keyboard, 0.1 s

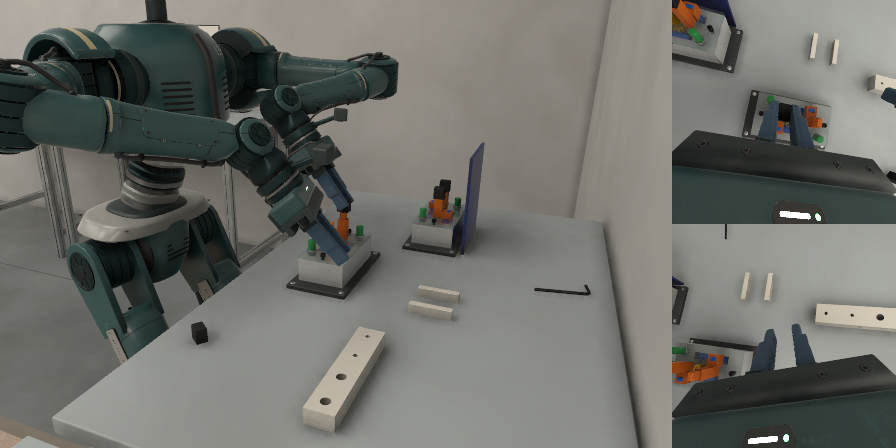R 8 322 737, 64 77 -6, -8 0 -100, 23. L 16 307 938, 56 80 -24, -39 0 -92, 16. Base. Camera 438, 0 35 94, 100 -1 0

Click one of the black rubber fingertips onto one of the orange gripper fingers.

L> f1 x16
